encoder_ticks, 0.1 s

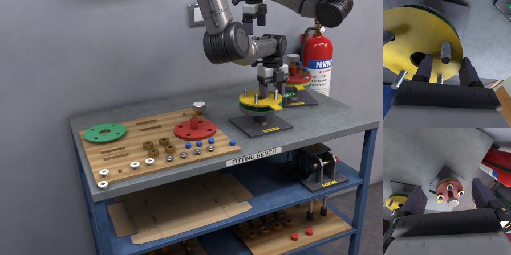R joints 8 22 -22 112 15 -108 0, 416 -243 291, 10 -13 -99, 43 -89 16, 94. L joints -13 -9 -57 81 -15 -82 54, 135 -125 114, 0 0 -100, -8 -100 0, 55. Torso joints 715. Base. Camera -942 685 609, 83 -37 -42, -44 -90 -6
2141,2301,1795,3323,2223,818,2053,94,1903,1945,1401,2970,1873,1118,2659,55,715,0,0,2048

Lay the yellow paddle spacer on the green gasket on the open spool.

2141,2302,1795,3323,2223,819,2052,94,1934,1955,1368,2941,1901,1124,2697,40,716,0,0,2048
